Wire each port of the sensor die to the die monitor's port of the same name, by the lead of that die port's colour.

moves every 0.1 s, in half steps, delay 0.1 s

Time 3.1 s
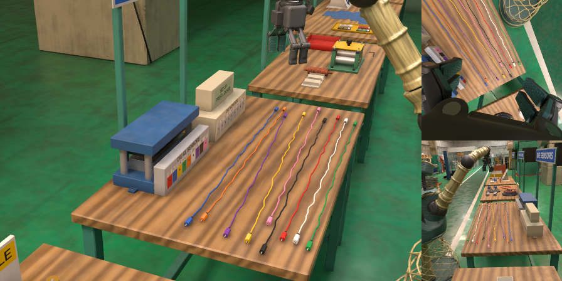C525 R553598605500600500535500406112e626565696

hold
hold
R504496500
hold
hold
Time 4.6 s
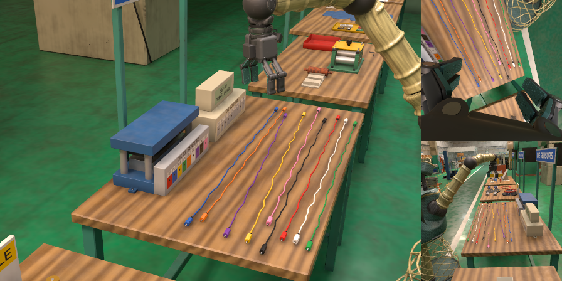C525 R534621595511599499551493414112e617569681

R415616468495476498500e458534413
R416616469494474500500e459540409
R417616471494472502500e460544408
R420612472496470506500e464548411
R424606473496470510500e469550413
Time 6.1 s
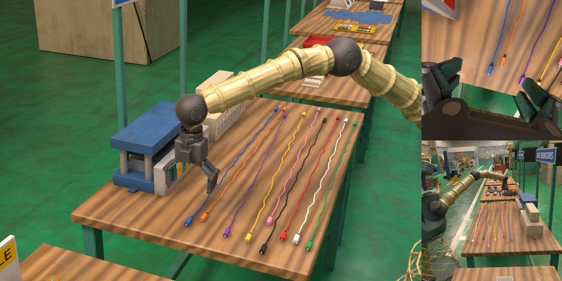C525 R488686576501600500593499464112e596602624

hold
hold
R500518500500500500460
R499536498500500500460
R497546499500500500460
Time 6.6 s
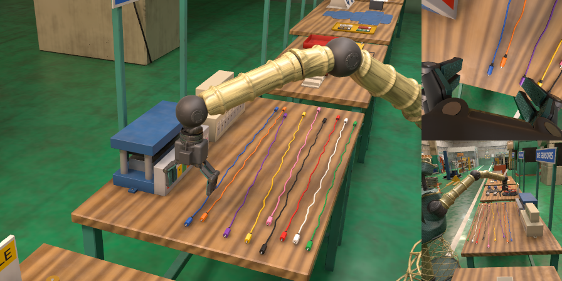C525 R488688576500600500593500464106e595603624

R497548499501500502460
R499548498501500502460
R499548498500500500467
R500550500
R500548500
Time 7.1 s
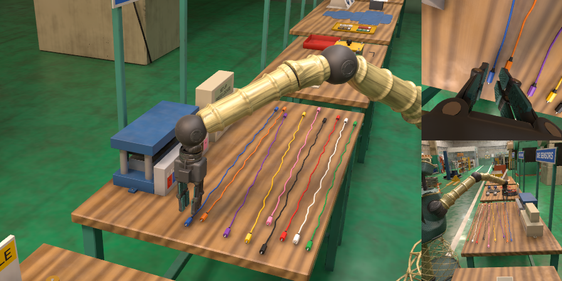C525 R488702576500600500593500464025e593608623

R502540499
R501530497
R499516498
R500504500
hold
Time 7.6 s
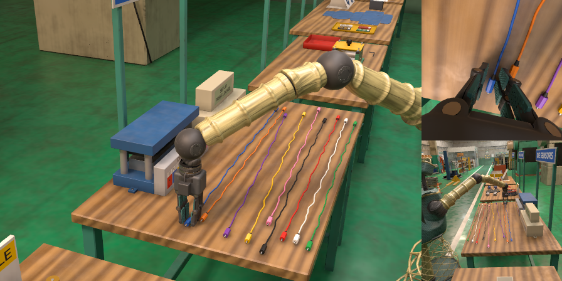C525 R488711575500600500593500464025e591612622

hold
hold
hold
R500498500500500500475
hold
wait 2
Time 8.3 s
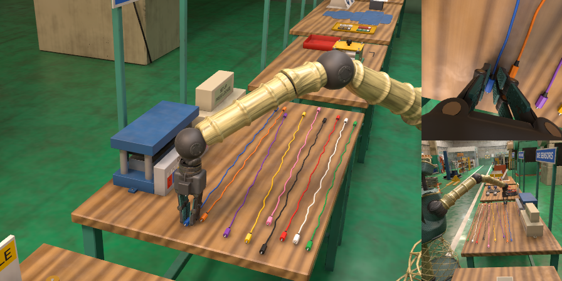C525 R488710576500600500593500464014e591612623

R501488502500504500500
R502468504500510500500
R502440506500518500500
R503412507500528500500
R504404516500536500500
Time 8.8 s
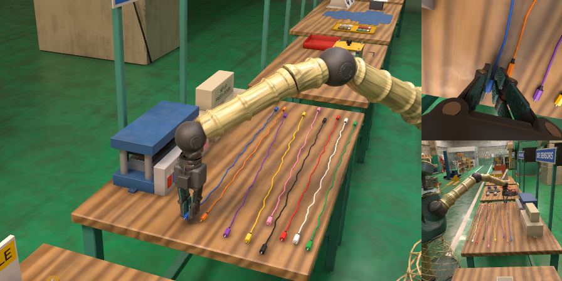C525 R488704576500600500590500457014e593608623

R505410524500542500500
R508436536500548500500
R511472547501554497500
R512502556501556497500
R510516561500556500500
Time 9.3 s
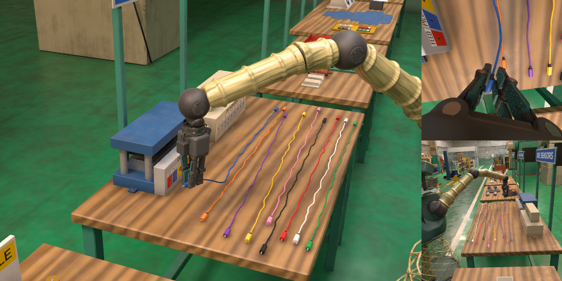C525 R489684585500600500564500423014e599597625

R512518562500556500500
R512518562500556500500
R512520562500556500500
R512520562500556500500
R510518563502556499500
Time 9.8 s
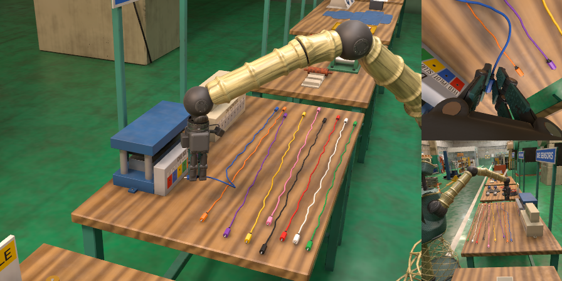C525 R492690602500600499515499401014e603590628

R508520562502556499500e505496491
R496530558500548500500e494508496
R475538551500536500500
R465538540502522499500
R468528522
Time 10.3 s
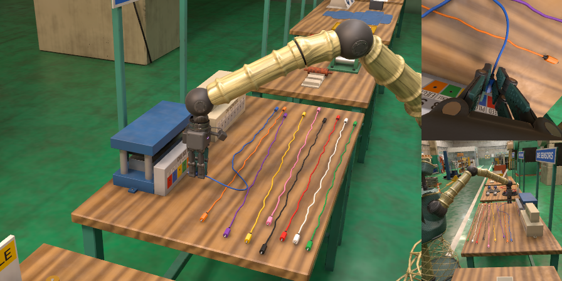C525 R491697618500600500468500405014e602591628

R480514510
R493502503
hold
hold
hold
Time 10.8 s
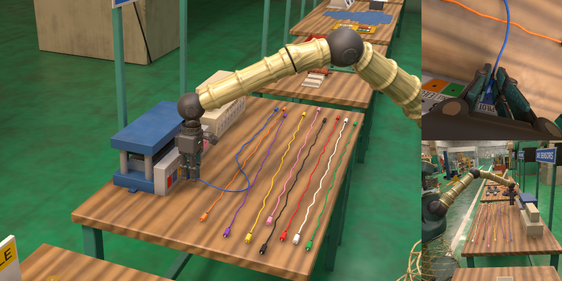C525 R486701621500600501464500407014e597596630

hold
hold
R501498497
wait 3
R492498497498502501500
R483498496
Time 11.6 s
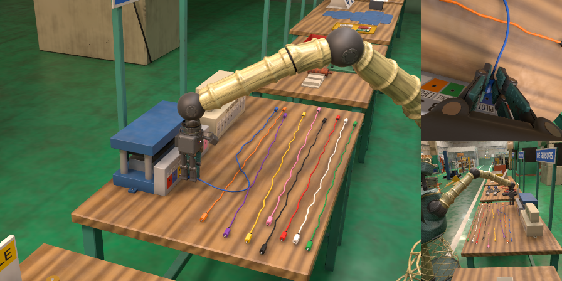C525 R486701621500600501464500407014e598596629

R481500501
R483502505
R485500506
R483498507
R481498506
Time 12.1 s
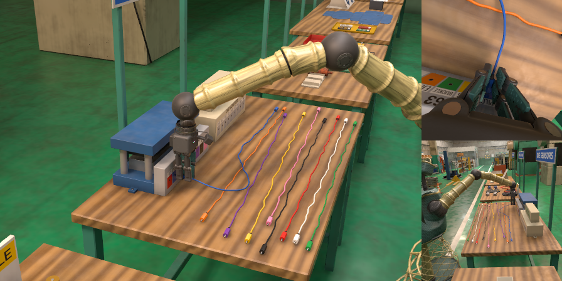C525 R482701621500600500463500407014e594600631

R483498505
R488498503
hold
R494500500
R500500500
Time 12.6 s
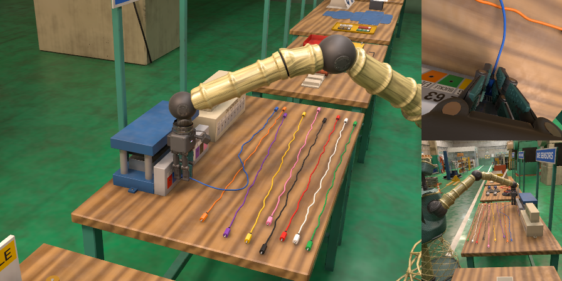C525 R481701622501600500463500407014e593602632

R502498499
R502498499
hold
R501498497
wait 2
R502498499500500500512
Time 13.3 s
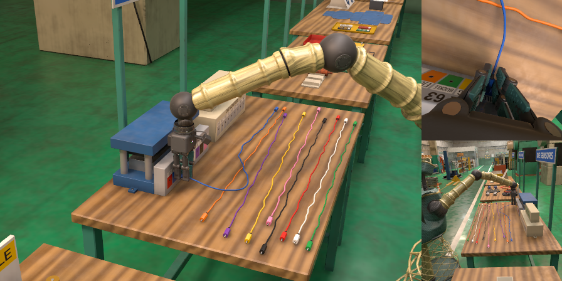C525 R481701622500600500463500407014e594601631

hold
hold
hold
R508488499
R518466497500502500500
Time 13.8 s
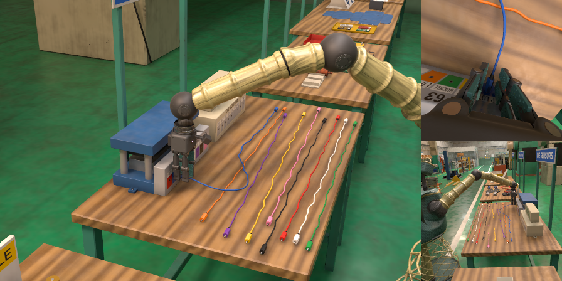C525 R481701622500600500463500407026e594601631

R543452506500510500500
R576456521500524500500
R590468545500534500500
R590482573499536498500
R582496596501534497514
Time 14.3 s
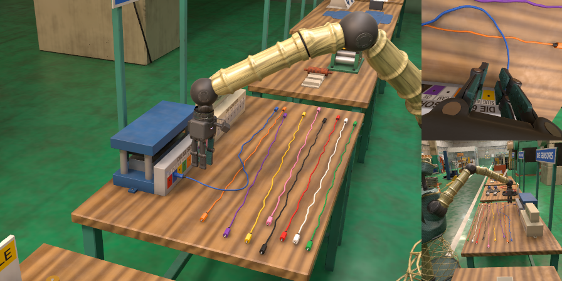C525 R498691629499600500446499416026e606585630

R567502611501532497500e535456522
R558502617501530497500e525466531
R553504619500528500500e520470539
R552504623500528500500
R554504621501526497500
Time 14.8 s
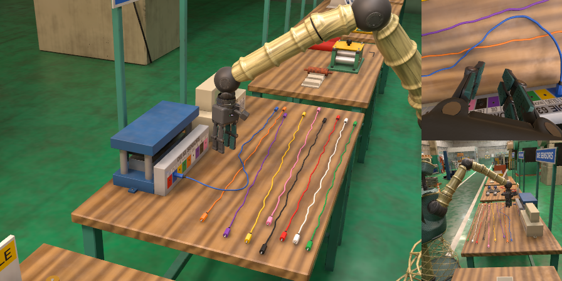C525 R515691660499600499424499435040e617572639

R554504621501526497500
R553504619502528499500
R551502620502528499500
R553502619502528499500
R553502619502526499500
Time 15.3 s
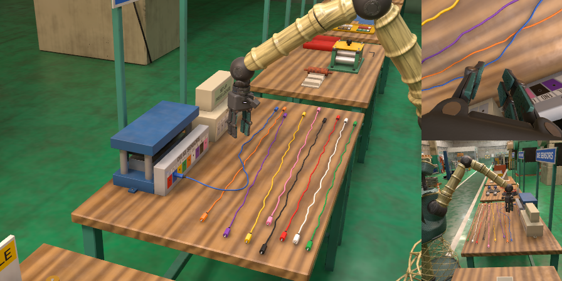C525 R529692694500600499410499457040e620566653

R553504619502526499500
R550504618500528500500
R553504619500528500500
R553502619502526499500
R552502617501526497500
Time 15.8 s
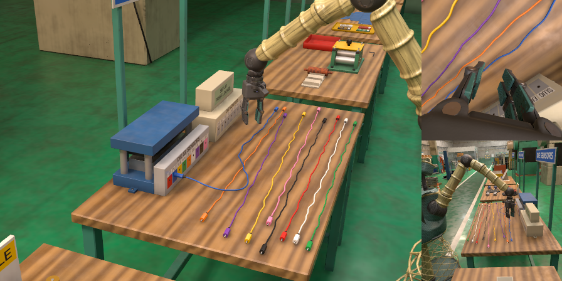C525 R544694727499600499402499482040e622563669

R552502617502528499500
R553504619502528499500
R553502619502526499500
R550502618502526499500
R552504617502528499500
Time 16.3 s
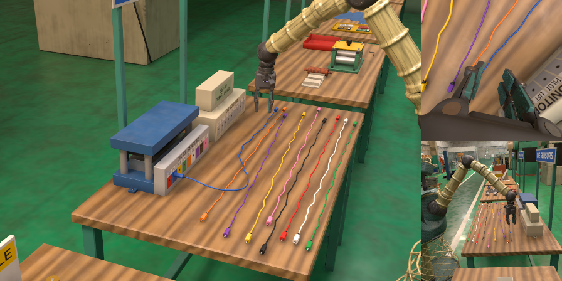C525 R558694760500600499400500508040e623565685

R552504617502526499500
R551502615500526500500
R548502606500524500500
R539502586502520499500
R528500562502514499500
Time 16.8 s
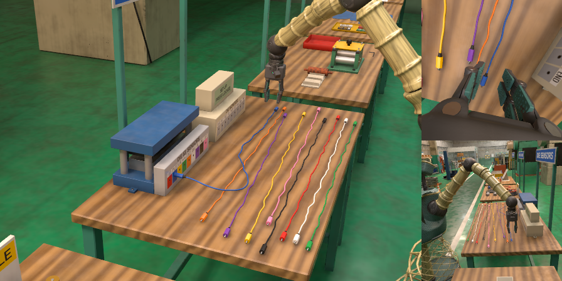C525 R571696792500600499405500532040e623570704

R516498534502508499500
hold
hold
hold
hold
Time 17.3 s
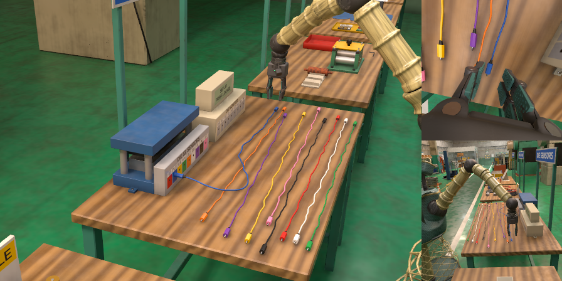C525 R574696798500600500407501537040e622573709

hold
R500500500
hold
hold
R501514491501500502485
R500534485
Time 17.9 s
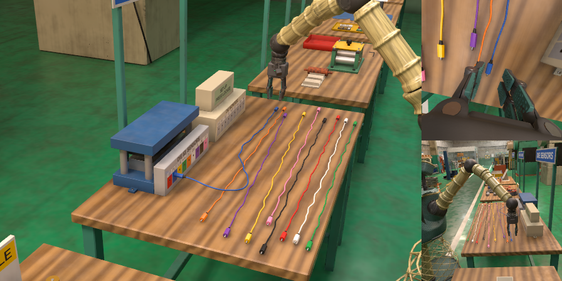C525 R574696798500600500407500537040e622573709

R501550482
R502556484
R501546491
R501528497500498500500
R501512497
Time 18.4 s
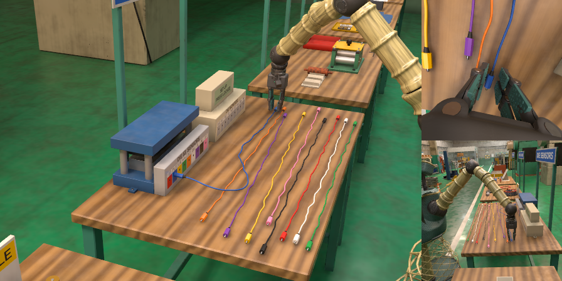C525 R574708795500600500407500537025e620576711

hold
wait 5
R502498499
hold
hold
R501498497500500500475
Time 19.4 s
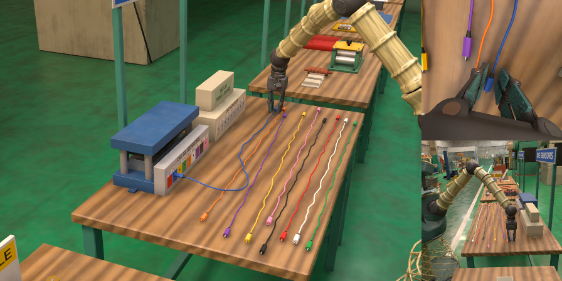C525 R574710795500600500407500536025e619577712

hold
hold
R500498500
R500494500
R498476494500498500500
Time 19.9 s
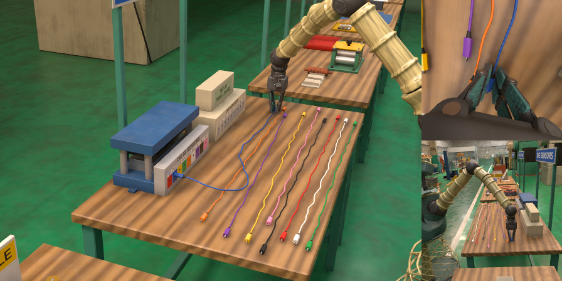C525 R574710795500600500407500536013e619577712

R495456487500492500500
R488438475502480499500
R479432459502468499500
R474450446500456500500
R469474439500448500500
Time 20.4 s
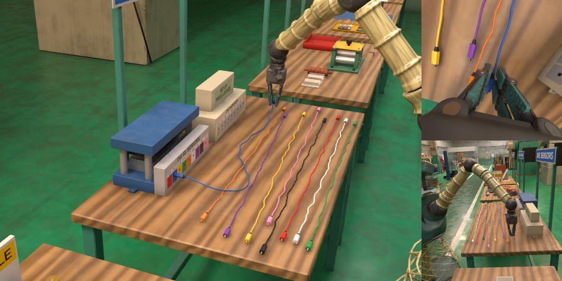C525 R571698790500600500402500522013e624570705

R464492439500444500500
R463502442498444501500
R465500441498444501500
R466494438500444500500
R464496437500444500500
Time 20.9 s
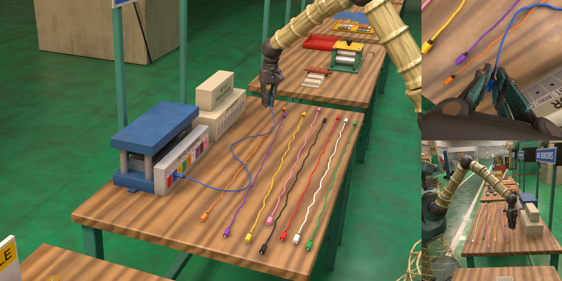C525 R562695773500600500405500470013e629565703

R464498439500446500500
R465498441500444500500
R464496439500444500500
R462498440498446501500
R460504445498450501500
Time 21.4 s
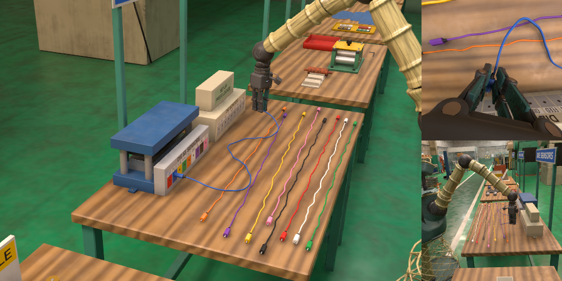C525 R552694756501600501435501424013e632563703

R451518464498458501500
R444528484501470502500
R452528500501486502500
R468520507
R487506505
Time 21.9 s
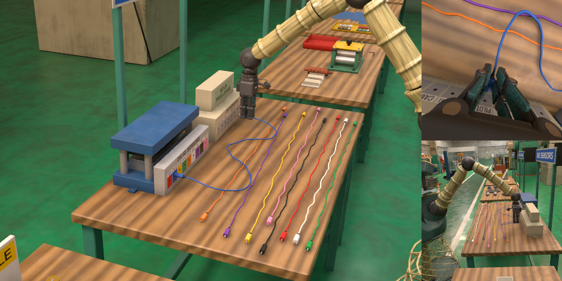C525 R539700748501600500463500407013e626569707

hold
R502498499500500500500
hold
R500500500
R492498501
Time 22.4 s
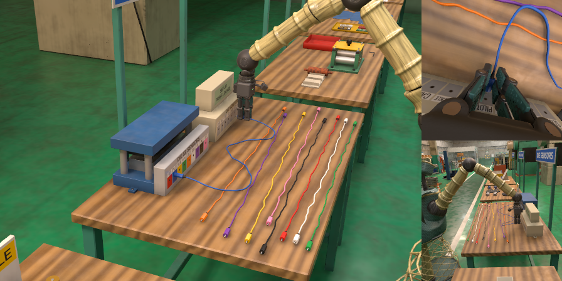C525 R537701749500600500463500407013e625570708

R482498503
R480500504
R483500505
R483498505501498502500
R483496505
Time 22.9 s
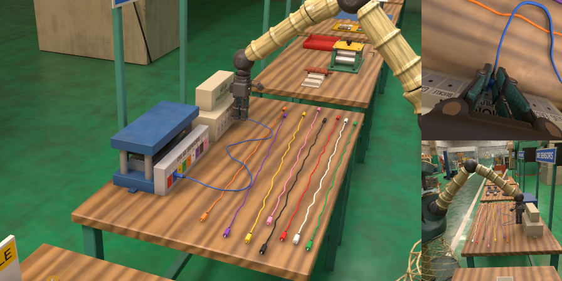C525 R533701750501600500463500407013e622573708

R481500506501500502500
R483498507
R487498505
R489500505
R494500502
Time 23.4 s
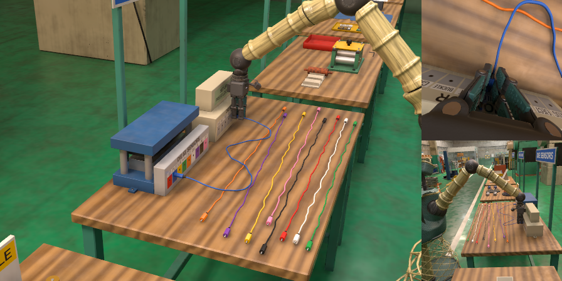C525 R531701751501600500464500407013e620575709

R500500500
R502500499
R503498497
hold
hold
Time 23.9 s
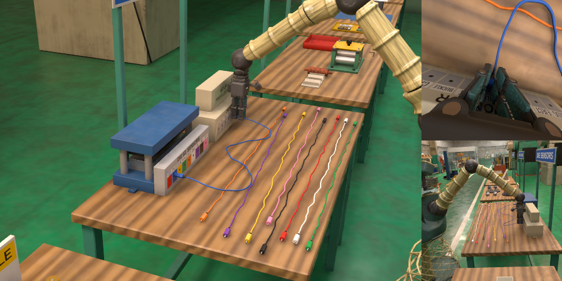C525 R531701751500600500464500407013e621574709

R502498499
hold
hold
hold
R501498497500500500512
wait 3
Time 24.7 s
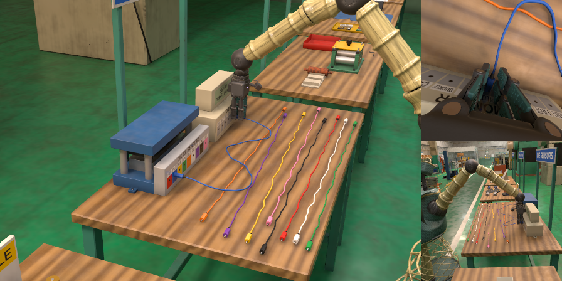C525 R531701751500600500464500407025e621574709

R504490498
R516470498500502500500
R538454502500508500500
R569454515500520500500
R589466533499534498500
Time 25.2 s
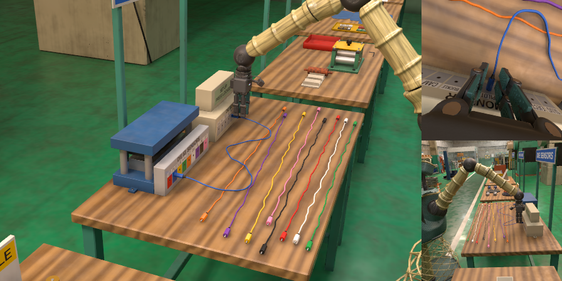C525 R535696751500600500461500408026e626570708

R590482545499546498500
R583496555499554498514
R568502556500558500500
R558506558500560500500
R552508559499560498500
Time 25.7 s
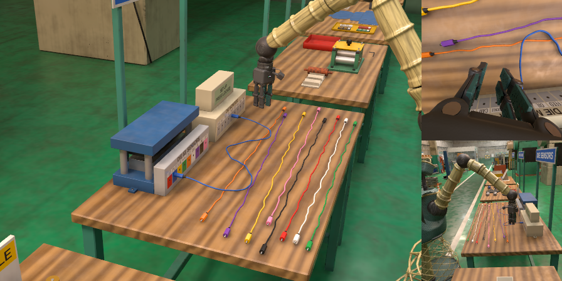C525 R557691764499600500425499433038e635562705

R551510557501560497500
R551508557501560497500
R551506557500560500500
R550506559500560500500
R549506558500558500500
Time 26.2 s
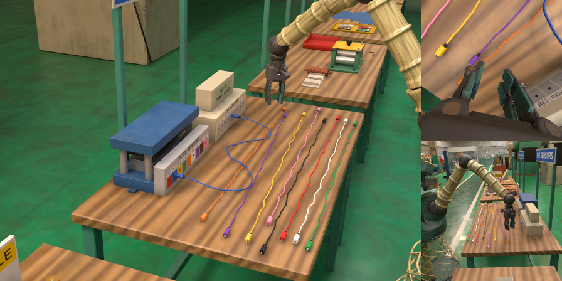C525 R571693780500600500401500486040e632564704

R547506552502554499500
R542506544501546497500
R528504532499534498500
R517502521500520500500
R507500508502508499500
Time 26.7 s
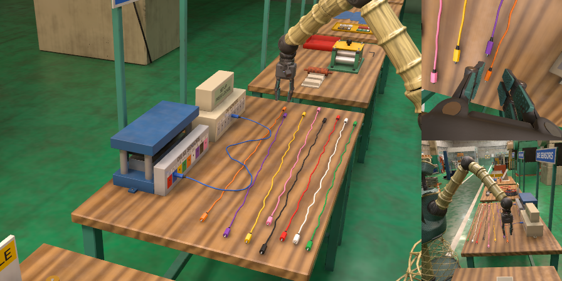C525 R583695794500600499405500533040e627568706

hold
hold
hold
R502516499500500500488
R501534497
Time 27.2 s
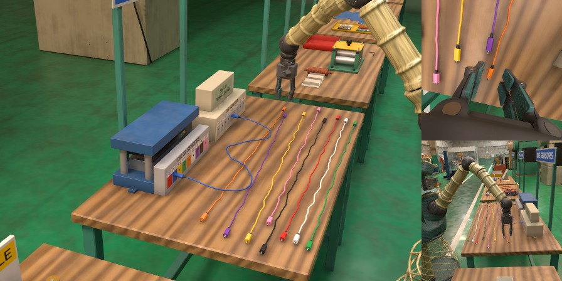C525 R583695795500600500407500536040e627568706

R500550496
R500556496
R501544497
R502528499
R501512497
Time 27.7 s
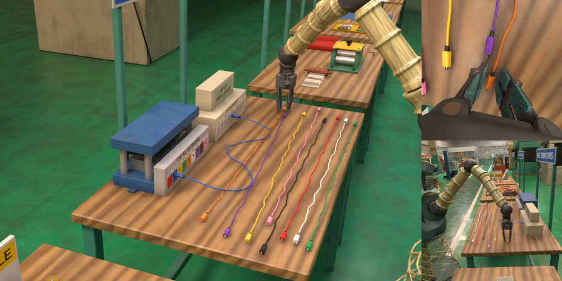C525 R584708795501600500407501536028e623573711

hold
hold
hold
R500498500501500502472
hold
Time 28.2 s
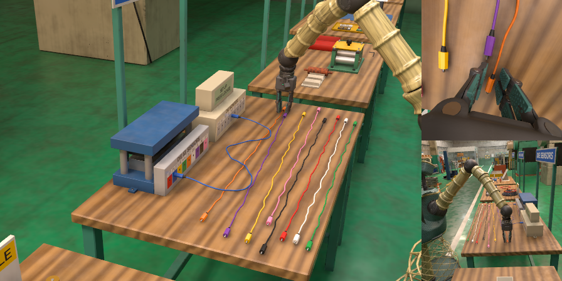C525 R584710794500600500407500536028e623573711

R502498499500500500500
hold
R499496498
R499476498500492500500
R498450494500484500500
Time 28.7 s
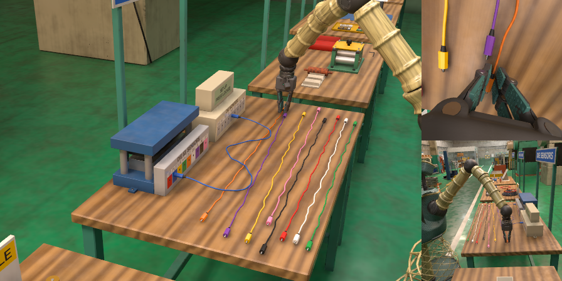C525 R583709794500600500407500536014e623573711

R498418490500476500500
R494398485500466500500
R485400469500460500500
R474424452500456500500e524468458
R458462433500454500500e499484449
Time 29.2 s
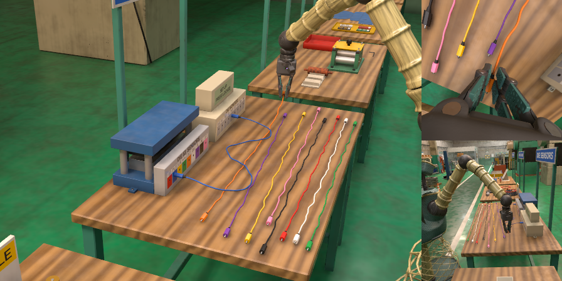C525 R581688791500600500400500510014e633563705

R443496418499452498500
R439512408499452498500
R439514404500452500500
R439514404499454503500
R440516406499454503500
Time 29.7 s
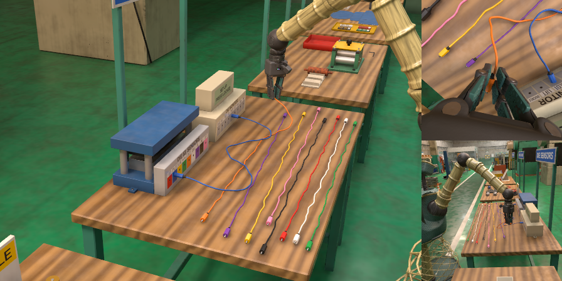C525 R567686768501600501406501465014e633560693

R440516406498454501500
R439514404500454500500
R437514405501454502500
R437514405499452503500
R439516408498452501500
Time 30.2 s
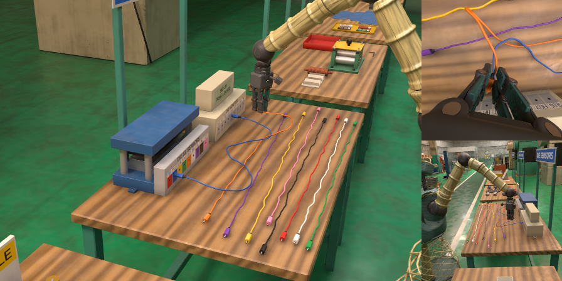C525 R550690741500600501431501427014e630560687

R437520415498456501500
R431530437498466501500
R430536466498476501500
R445532492501486502500
R464522506501496502500
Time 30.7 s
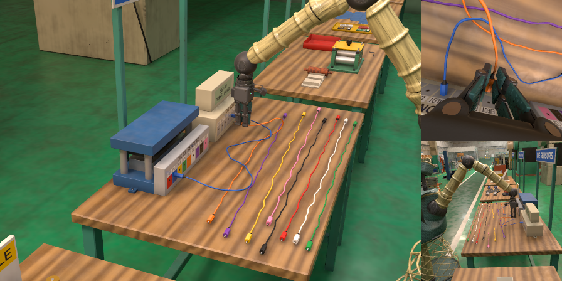C525 R532697722501600500462500407014e621567686

R485508506
hold
R502500499
hold
hold
